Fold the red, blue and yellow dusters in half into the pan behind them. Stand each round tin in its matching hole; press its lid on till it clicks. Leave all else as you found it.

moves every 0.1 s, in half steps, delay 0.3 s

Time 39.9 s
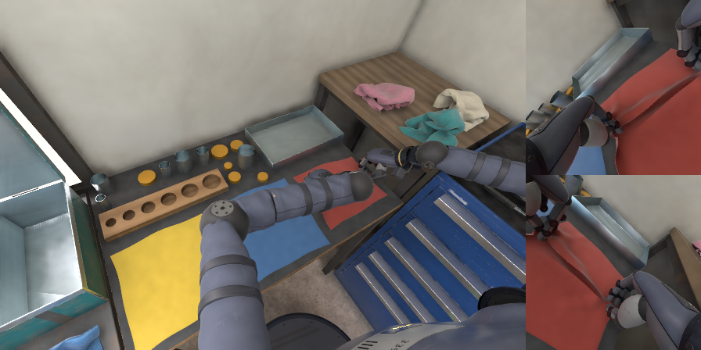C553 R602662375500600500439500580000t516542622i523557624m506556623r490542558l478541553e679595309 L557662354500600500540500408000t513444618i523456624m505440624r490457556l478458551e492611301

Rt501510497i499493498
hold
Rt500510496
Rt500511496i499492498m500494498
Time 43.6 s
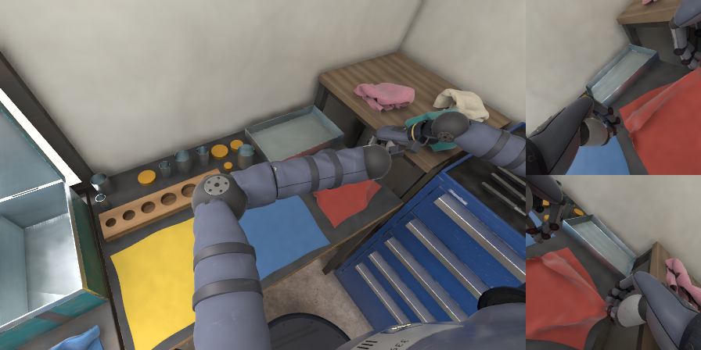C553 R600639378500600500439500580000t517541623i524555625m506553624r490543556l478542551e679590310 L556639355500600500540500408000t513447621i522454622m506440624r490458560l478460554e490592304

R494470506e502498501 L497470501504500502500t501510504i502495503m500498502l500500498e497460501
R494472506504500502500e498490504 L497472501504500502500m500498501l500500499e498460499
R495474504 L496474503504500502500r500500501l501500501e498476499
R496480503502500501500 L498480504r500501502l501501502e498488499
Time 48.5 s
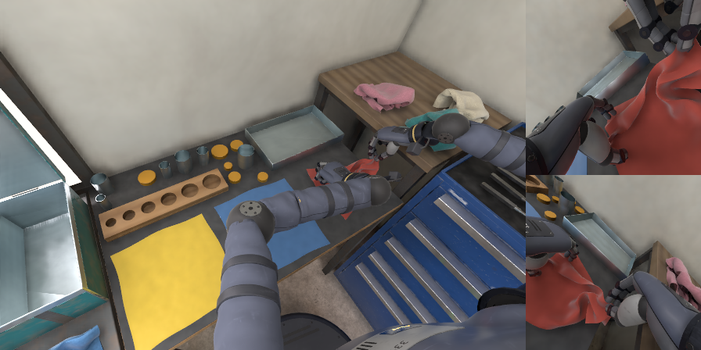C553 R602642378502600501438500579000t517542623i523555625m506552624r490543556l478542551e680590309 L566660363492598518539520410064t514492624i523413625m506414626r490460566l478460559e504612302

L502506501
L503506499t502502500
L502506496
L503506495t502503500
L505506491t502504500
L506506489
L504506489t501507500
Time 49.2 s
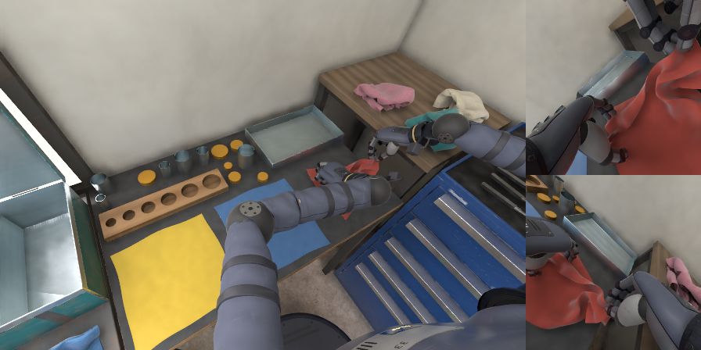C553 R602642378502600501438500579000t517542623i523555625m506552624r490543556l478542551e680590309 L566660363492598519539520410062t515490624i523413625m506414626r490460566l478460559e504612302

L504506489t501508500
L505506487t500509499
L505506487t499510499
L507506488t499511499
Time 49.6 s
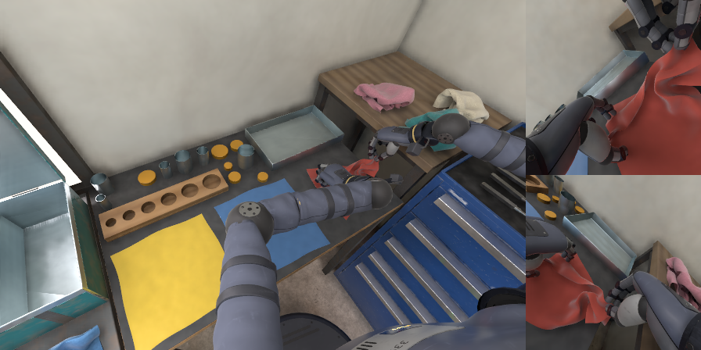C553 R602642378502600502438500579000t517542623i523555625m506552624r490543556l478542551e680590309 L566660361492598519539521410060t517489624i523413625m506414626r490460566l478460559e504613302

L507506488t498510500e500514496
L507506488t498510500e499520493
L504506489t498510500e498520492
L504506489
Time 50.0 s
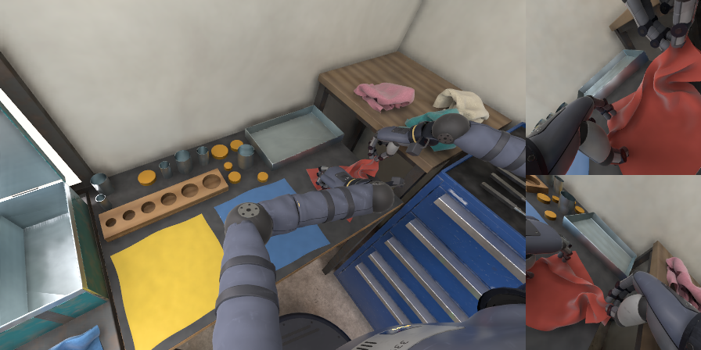C553 R602642378502600502438500579000t517542623i523555625m506552624r490543556l478542551e680590309 L566660359492598519539521410063t517491624i523413625m506414626r490460566l478460559e504614301

L505506487t498510499
L505508487
L503508490t498509499
L504506493
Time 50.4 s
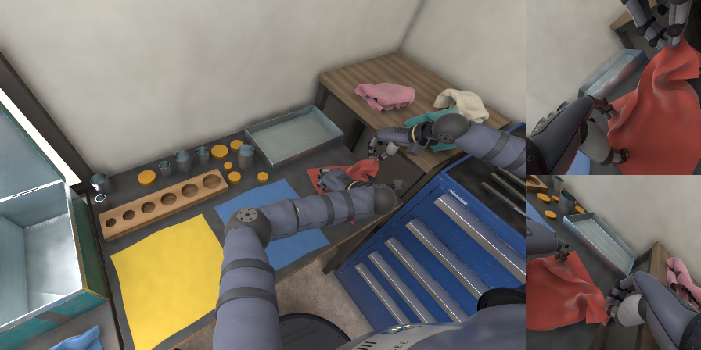C553 R602642378502600502438500579000t517542623i523555625m506552624r490543556l478542551e680590309 L567660356492598519539520410065t516493624i523413625m506414626r490460566l478460559e504617300

L503506495
hold
hold
Lt498508499
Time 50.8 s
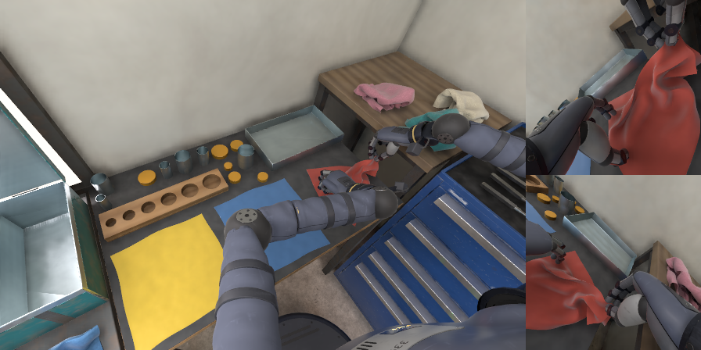C553 R602642378502600502438500579000t517542623i523555625m506552624r490543556l478542551e680590309 L567660355492598519539520410065t515494624i523413625m506414626r490460566l478460559e503617300

hold
L504508497498502499500t498507499
L503508499496502498500
L503508499494500499500t498506500
L500508500492500498500t498505500
L502510501489500496500
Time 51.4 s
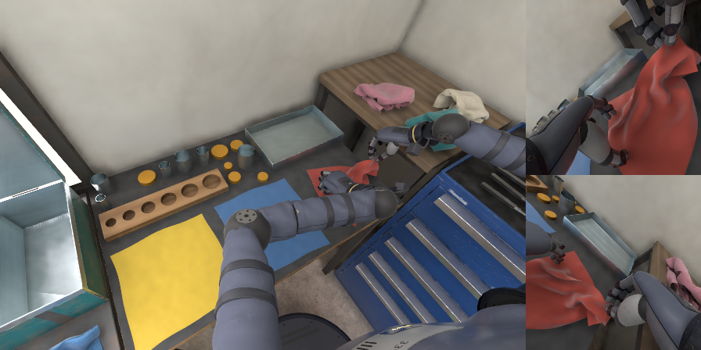C553 R602642378502600502438500579000t517542623i523555625m506552624r490543556l478542551e680590309 L567660355493598517539518410065t515494624i523413625m506414626r490460566l478460559e503617300

L501510503487500495500t499505499
L501512503487500495500
L500512500489500496500
L500512500489500496500
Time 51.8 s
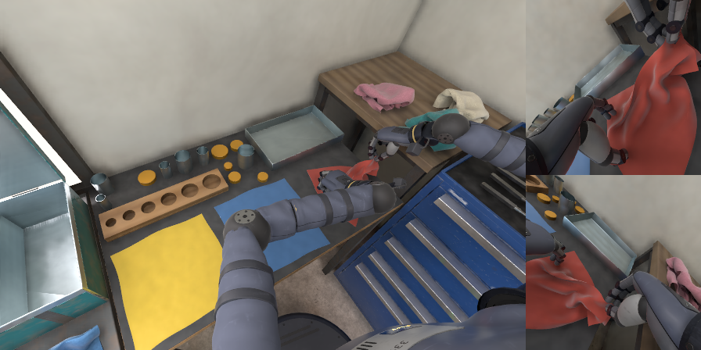C553 R602642378502600501438500579000t517542623i523555625m506552624r490543556l478542551e680590309 L567661355496599510540511409065t514493624i523413625m506414626r490460566l478460559e503617300

L502512501490502497500t499504500
L502512501492502498500
Lt500503500
hold
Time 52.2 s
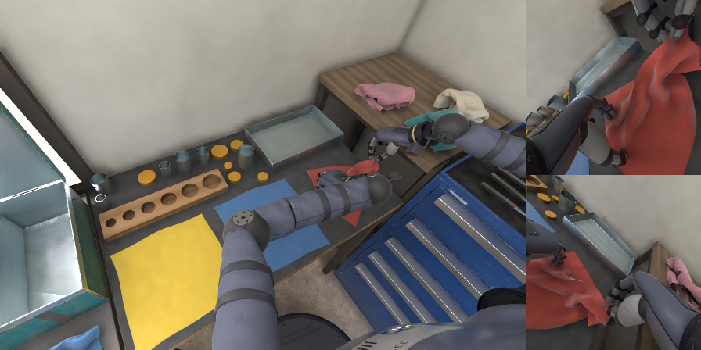C553 R602642378502600501438500579000t517542623i523555625m506552624r490543556l478542551e680590309 L567662355500600502540502408065t515493623i523413625m506414625r490460566l478460559e503618300

Lt501499500
hold
Lt501498501m500500501
Lt501494501i500505500m500504501
Lt501493501m500505501
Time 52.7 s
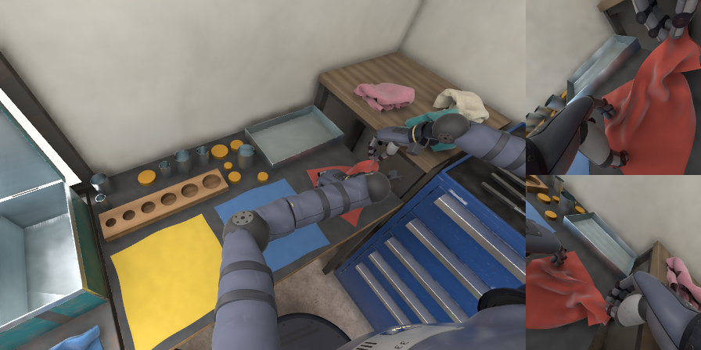C553 R602642378502600501438500579000t517542623i523555625m506552624r490543556l478542551e680590309 L567662355500600501539501408067t514495624i523413625m506413625r490460566l478460559e503618300

Li500505500
Li500505500m500501500
Li500505500
Li500505500
Lt501500500i500505500m500501500
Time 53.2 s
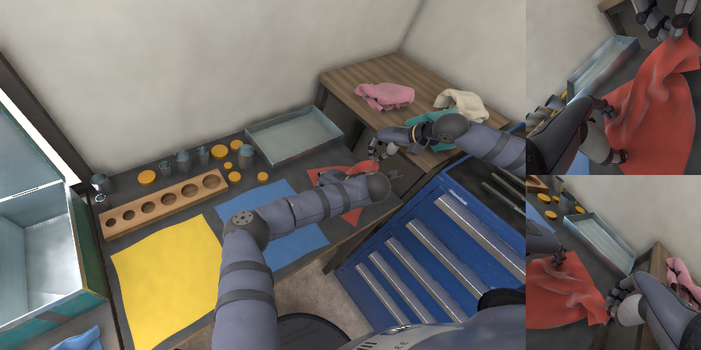C553 R602642378502600501438500579000t517542623i523555625m506552624r490543556l478542551e680590309 L567662355500600501539501408062t514493624i523419625m506413625r490460566l478460559e503618300

Li500505500
Li500505500
hold
Li500505500
Li500505500m500499500
Li500501500m500501500
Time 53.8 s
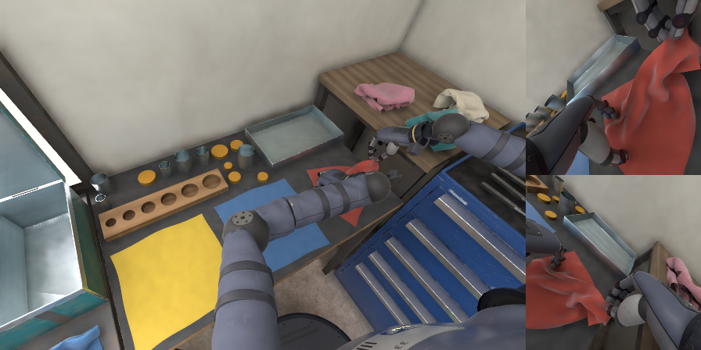C553 R602642378502600501438500579000t517542623i523555625m506552624r490543556l478542551e680590309 L567662355500600501539501408060t514494624i524424626m506414625r490460566l478460559e503618300

Lt501490500i500505499m500504500r500500499
Lt501482499i499509498m500508499r500500497l501500498
Lt502477498i499512498m500510499
Lt502477498m500510499r500500497l501500497
Lt503478497i500508499m500508499r500500497
Lt502480497i500508499m500508499l500500498
Lt502482496i500508499m500507499r500500497l500500498
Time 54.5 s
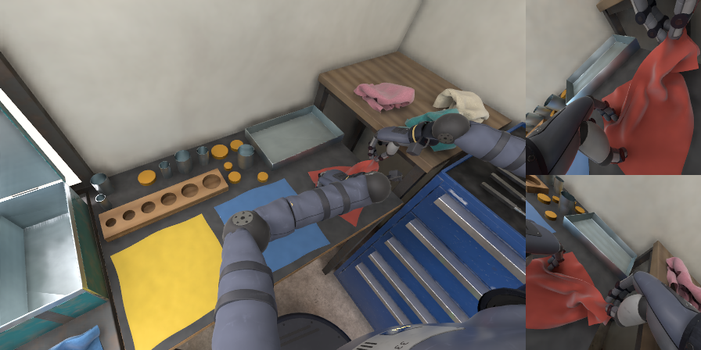C553 R603642378502600501438500579000t517542623i523555625m506552624r490543556l478542551e680590309 L568662354500600500539500408044t514486624i523433624m506422624r490460563l479460557e503618300

L497510505t502485496i499507499m500507499l500499498
Lt502488497i499506499m500506499r500499497l500499498
Lt501493499i499506500m500506500l500499498
Lt500495500m500505500r500499498l500499498
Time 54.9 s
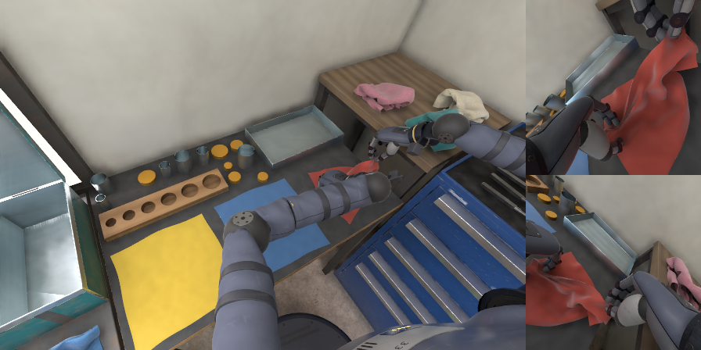C553 R603642378502600501438500579000t517542623i523555625m506552624r490543556l478542551e680590309 L568663354500600500539500408018t515469622i523442623m506431623r490460560l479460555e503618300

Lt500494499i500507499m500505500r500499498l500499498
Lt501492498i499508498m500505499
Lt501491497i499509498m500505499r499499499
L503510499497500501500t501490497i498509498r499498499
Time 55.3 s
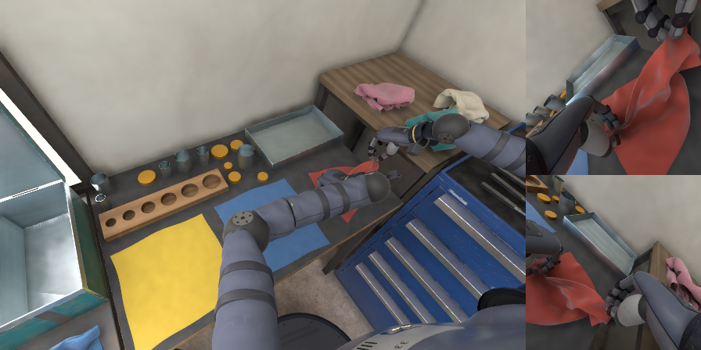C553 R603642378502600501438500579000t517542623i523555625m506552624r490543556l478542551e680590309 L567662355500600501539501408005t516462621i523445624m506438623r490459557l478459552e503618300

Li498510497m500503500
Lt501488496i498510497m500503500
Li498511497
Lt501487496m500502500
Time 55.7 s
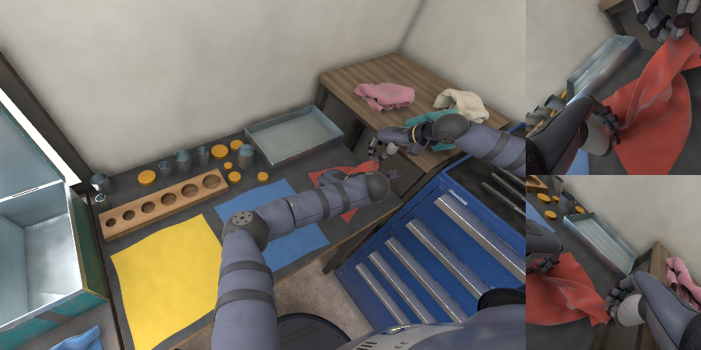C553 R602642378502600501438500579000t517542623i523555625m506552624r490543556l478542551e680590309 L567662355500600501540501408003t516462622i523446625m506443622r490458556l478458551e503618300

L504512497i498512496m500502499
L502508496t502485495i498512496m500503500e498492504
R509504505 L502504496i498513496e496484507
R506502506 L501496498t502485495e496482507
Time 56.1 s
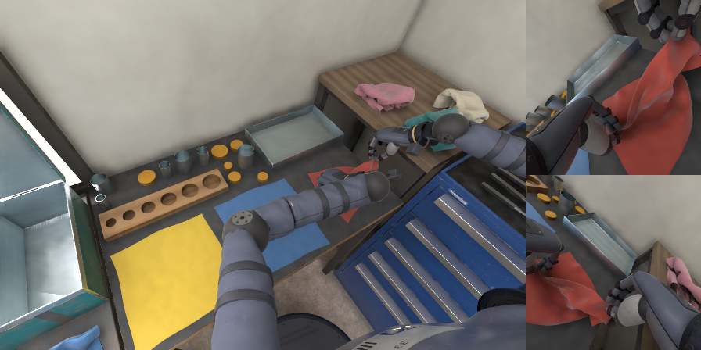C553 R602642378501600501438500579000t517542623i523555625m506552624r490543556l478542551e680590309 L567662355500600501540501408001t515462623i523447626m506446622r490457556l478458551e503618300

R504500505 L501486498t502483494i497513495m499503499e493476508
R503496504 L498474499i497512495m499504498
R501494503 L496468500m499505498
R498492504 L493468501t502484494e491470509
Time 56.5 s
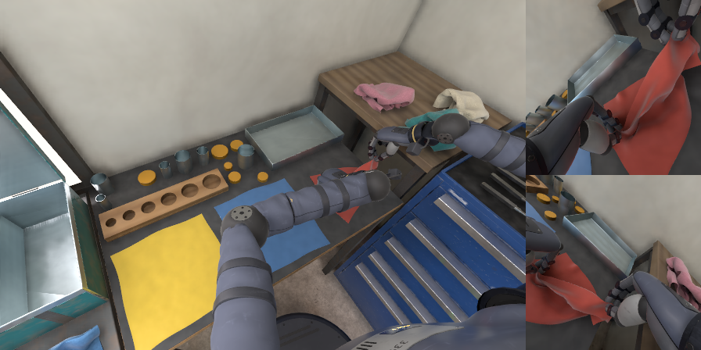C553 R602642378501600501438500579000t517542623i523555625m506552624r490543556l478542551e680590309 L567660355500600500540500408000t515462623i524450626m506446623r490457556l478458551e501614301

R498490504 L491468500i496512495m500502500e490462510
R496488503 L489468499e484464507
R495490502 L488468498e483462506
R494492499 L483470498m500503498e483460506
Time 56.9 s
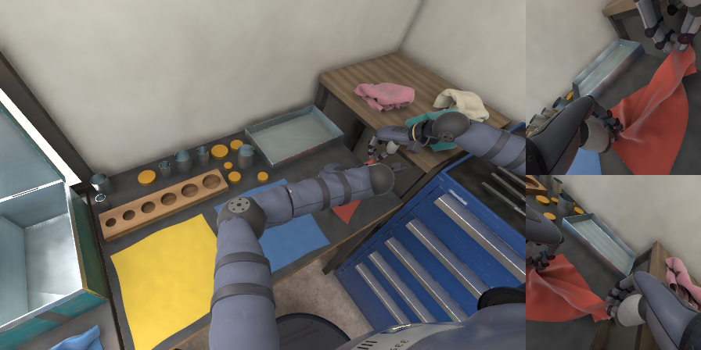C553 R602640379500600500439500579000t517542623i523555625m506552624r490543556l478542551e679590310 L565653355500600500539500408000t513456621i525451625m505448622r490457556l478458551e499608303

R494492499501500503500t500508497i499494498m500496498 L483470498t504489496i496511495m500504498e480470503
R491490500t499504499i499497499m500498499 L481470497502500501500e479480500
R493490501502500501500 L482472495e484482500
R493488501504500502500 L483472498502500501500t503490496i496505498m500505498e486474501
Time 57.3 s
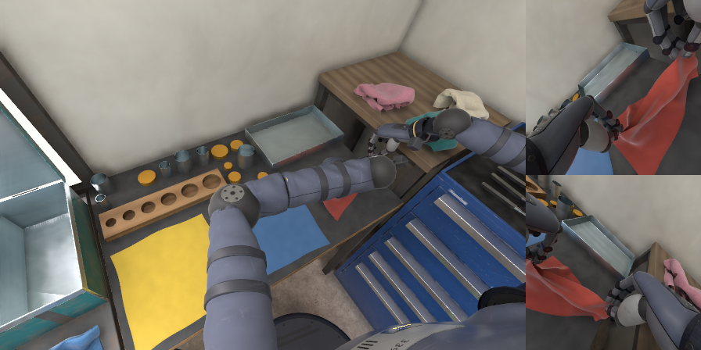C553 R601639379499600500439499579000t517541623i524555625m506552624r490543556l478542551e679590310 L562647354500600500539500408000t514454621i524455624m505448623r490457556l478458551e495600304

R493488501i500496499l501500501 L482472499502500501500e481458501
R493488501502500501500 L484470500504500502500t503490496i497503498
R493486501502500501500 L487470502
R494482503504500502500 L488470505502500501500
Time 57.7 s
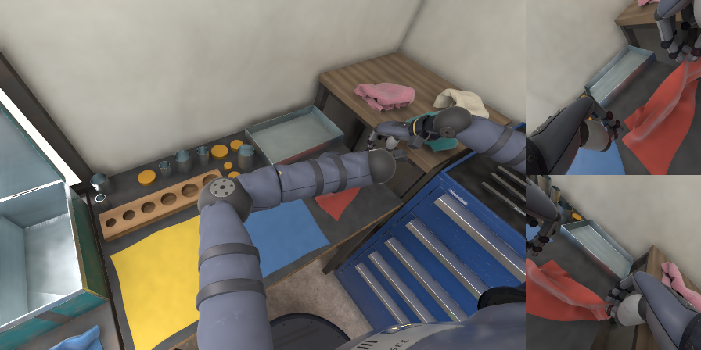C553 R599636379498600502439497579000t517541623i523555625m506553624r490543556l478542551e679590310 L558641354499600502539502408000t513454621i523455624m506447623r490457556l478458551e491594304

R493480505504500502500 L490470506504500502500t503493497i499503498m500504498r500499499l500500499
R490478506504500502500 L490470506504500502500t502502500i500499500m500500501r500499498l500499498e493468501
R492476507503500504500 L489470508504500502500t501506502i501497501m500498501r500499500l500500499e492452498
R492476507503500504500 L490472510504500502500t501506502m500498501r500501502l501501502e496460498
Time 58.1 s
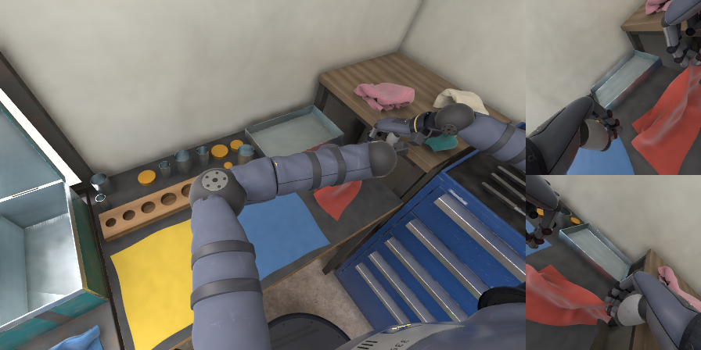C553 R597632380497600504439495579000t517541623i524555625m506553624r490543556l479542551e678589311 L555633355498600505539505408000t513453621i523454624m506447624r490457555l478458551e489590304

R493480505504500502500 L492476510i501498501r500502504l501502504
R494484503 L494484506502500501500t501504501r500502504
R496490503 L495490504t501503501i501498501m500501501r500502509l501502508
R497496501 Lt501501501i500499501m500503501
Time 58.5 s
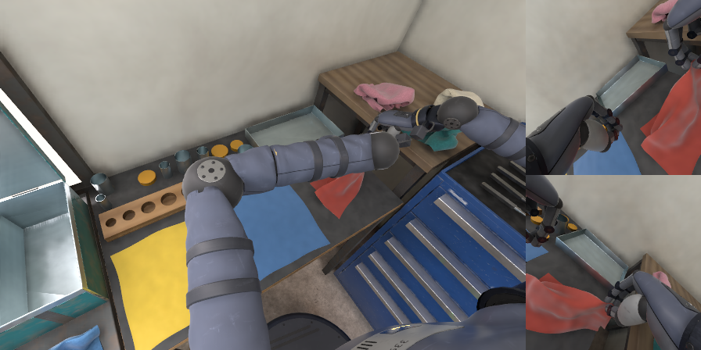C553 R596628381495600506440492579000t517541623i524555625m506553624r490543556l479542551e678589312 L554628357497600506539507408000t513458622i524451625m506445625r490458557l478459552e488582304

Lm501504500
Lt500499501m501504500
Lt501498501i499501500
Lt501497501
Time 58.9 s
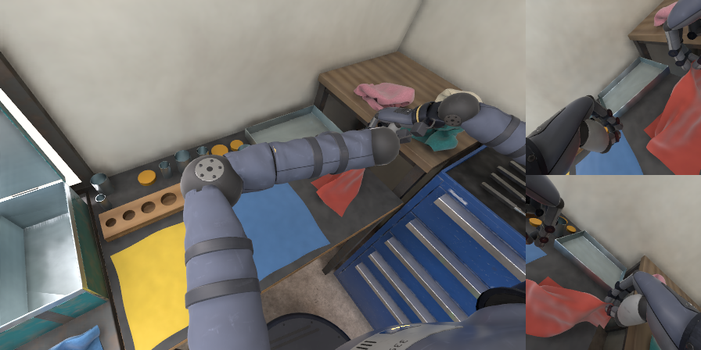C553 R595627382495600507439492579000t517541623i524555625m506553624r490543556l479542551e677589313 L553627357496600507539508408000t514460624i525449626m506447626r490460565l479461559e488581304

Lt501495498i499504498m499504498
Lt501491497i499504498m499505497r500500498l500500498
Lt501495498i499502499m500503498r500500497
Lt501497499i500499500r500500497l500500497
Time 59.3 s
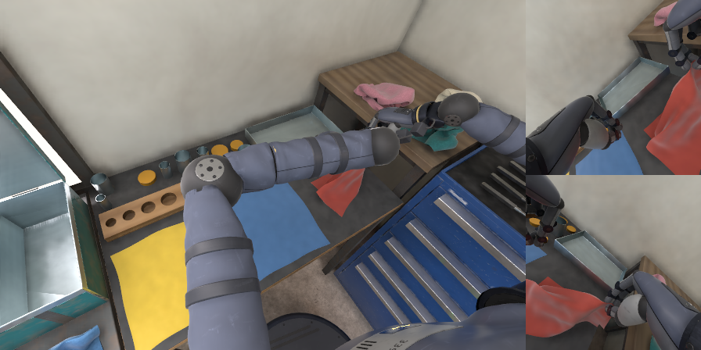C553 R595627382495600507439492579000t517541623i524555625m506553624r490543556l479542551e677589313 L553627357496600507539508408000t514459625i524452625m506449626r490460566l479461560e488581304

Lt501497499r500499498l500499498
hold
hold
Lr500500499
hold
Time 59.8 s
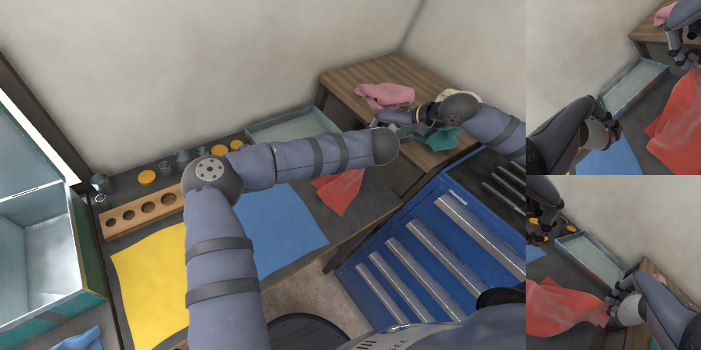C553 R595627382495600507439492579000t517541623i524555625m506553624r490543556l479542551e677589313 L553627357496600507539508408000t514460624i523453625m507450625r490459562l478460556e488581304

hold
hold
hold
hold
hold
hold
hold
hold
Li501498500
hold
hold
Lt500496499
hold
Lr500500501
Lm499501500
Lt501497499
hold
Ll501500501
hold
Lt501496499
Ll500500499
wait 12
L501502498t501497499i501497501l500500501
L504504497t500508501i503487503m501489502r500500501
L508510498t500527501i503470503m501470502r500500502l500501502
L510516499498500499500t500537500i501458501m500467501l501501503
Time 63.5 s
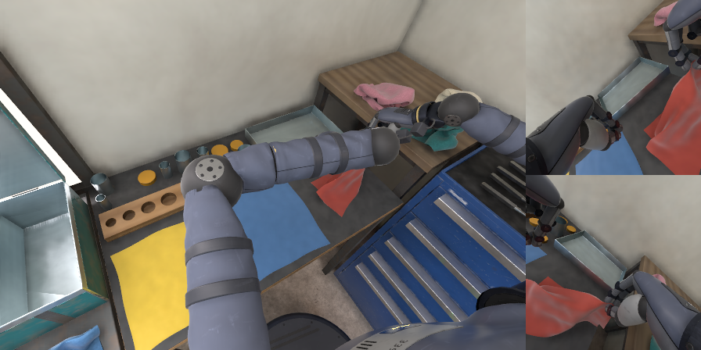C553 R595627382495600507439492579000t517541623i524555625m506553624r490543556l479542551e677589313 L553627357496600507539508408000t514460624i524452625m506450625r490459562l479460556e488582304

L513520498496500498500t501530499i498468498m500470498r500500502
L514522496i497482497
L514522496498500499500r500501501
L514522496496500498500
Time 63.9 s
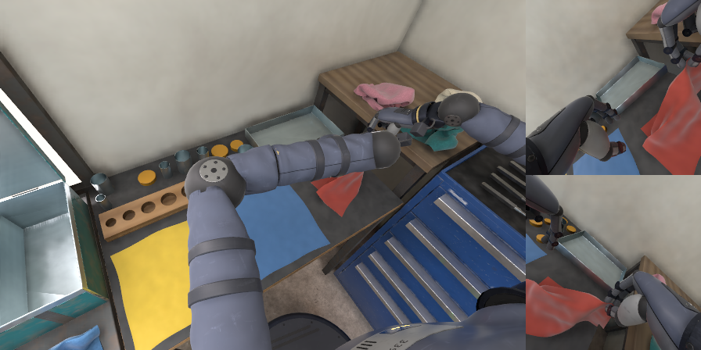C553 R595627382495600507439492579000t517541623i524555625m506553624r490543556l479542551e677589313 L556631357497600506539506408067t515495625i525412627m506413626r490459565l479461559e490584304

L511522497
L511524497498500499500
L511524497498500499500
L511524497498500499500
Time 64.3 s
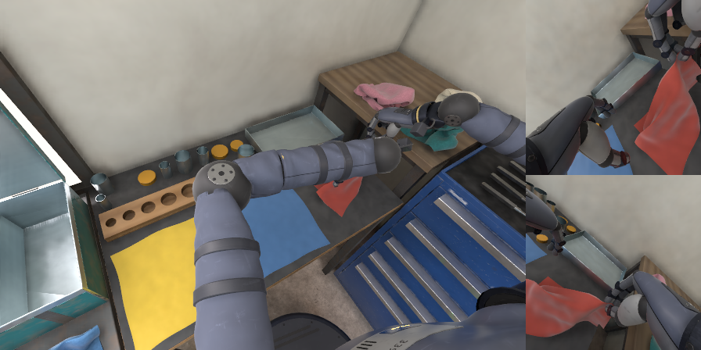C553 R595627382495600507439492579000t517541623i524555625m506553624r490543556l479542551e677589313 L558635356498600504539504408075t515498624i523409626m506408625r490460566l479461560e492587305

L508522498498500499500
L508524498498500499500
L506524497498500499500
L506524497498500499500
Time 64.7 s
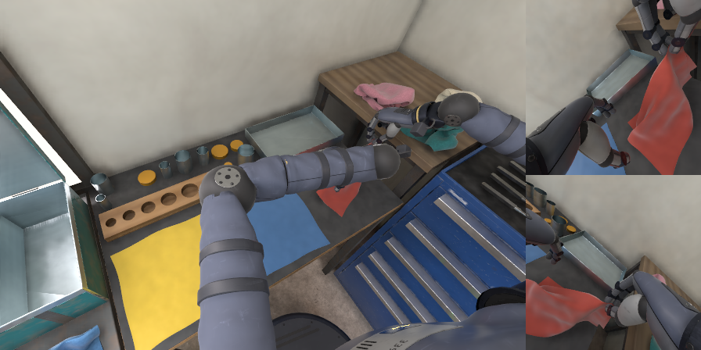C553 R595627382495600507439492579000t517541623i524555625m506553624r490543556l479542551e677589313 L560640356499600502539503408075t515498624i523408626m506408625r490460566l479461560e494590305

L505524498e504506500
L505524498498500499500
L505524498
L505526498498500499500e504528497
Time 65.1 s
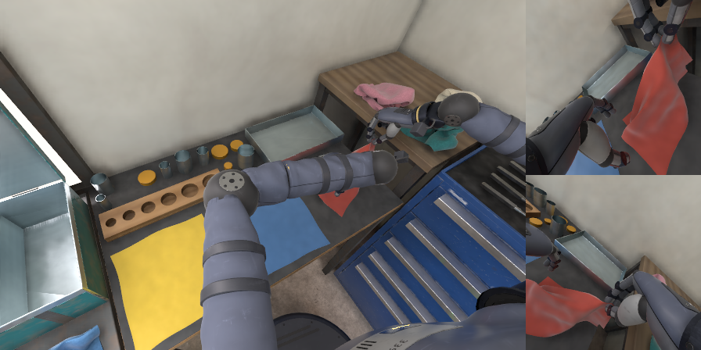C553 R595627382495600507439492579000t517541623i524555625m506553624r490543556l479542551e677589313 L562646355499600501539501408075t515498624i523408626m506408625r490460566l479461560e495592305

L504526497e506536497
L504526497e503534495
L504526497e505530496
L502526496e505530496
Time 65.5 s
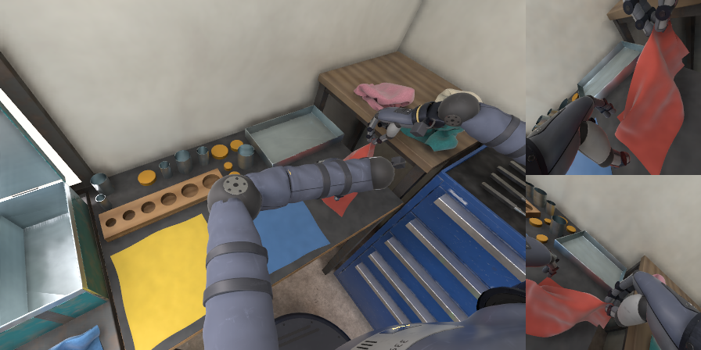C553 R595626382495600507439492579000t517541623i524555625m506553624r490543556l479542551e677588313 L563651355500600500540500408075t515498624i523408626m506408625r490460566l479461560e497598305

L501526498e503530495
L501526498e503528495
L501522498e503524495
L501518498e502514496
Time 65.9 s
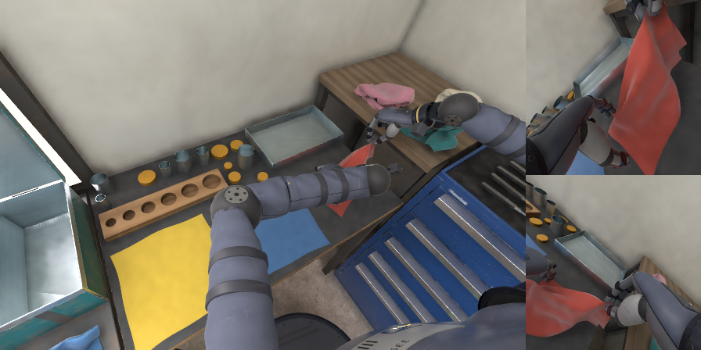C553 R595627382495600507439492579000t517541623i524555625m506553624r490543556l479542551e677588313 L564657354500600500540500408075t515498624i523408626m506408625r490460566l479461560e497604304

L501514498
L500508500
hold
hold
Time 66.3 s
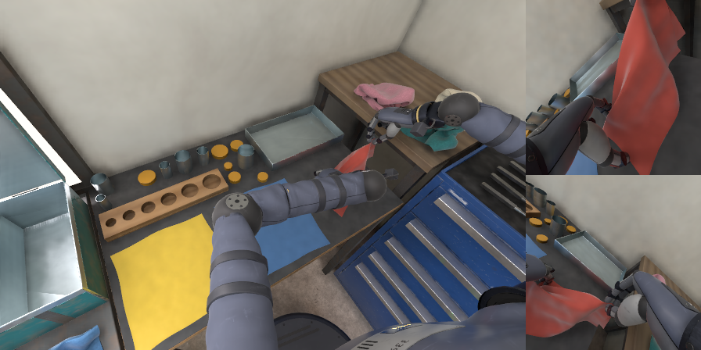C553 R595627382495600507439492579000t517541623i524555625m506553624r490543556l479542551e677588313 L564661354500600500540500408075t515498624i523408626m506408625r490460566l479461560e498608303

L500500500
hold
Lt500495500i500503500m500504500
Li500504500m500505500
Lt500495500i500504500m500505500
Lt500495500i500504500m500505500
Lt500495500i500504500m500505500
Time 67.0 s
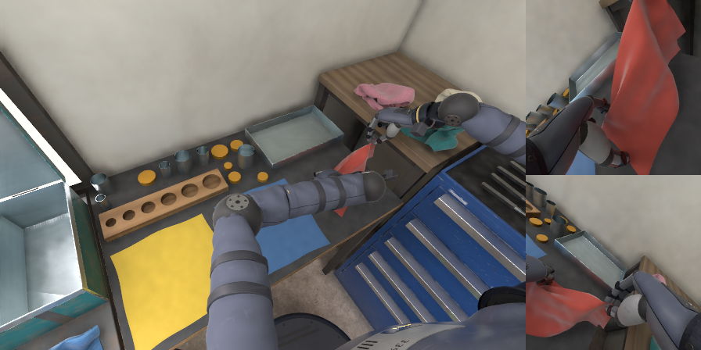C553 R595627382495600507439492579000t517541623i524555625m506553624r490543556l479542551e677588313 L564662354500600500540500408069t515495624i523411626m506411625r490460566l479461560e498608303

Li500504500m500505500
Lt500496500i500504500m500505500
Lt500496500i500504500m500505500
Lt500496500i500505500m500505500
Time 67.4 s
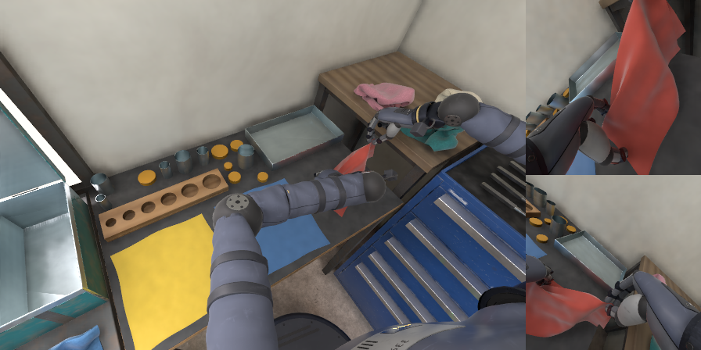C553 R595627382495600507439492579000t517541623i524555625m506553624r490543556l479542551e677588313 L564662354500600500540500408057t515489624i523416626m506418625r490460566l479461560e498608303

Lt500496500i500505500m500505500
Lt500496500i500505500m500505500
Lt500496500i500505500m500505500
Lt500496500i500505500m500505500
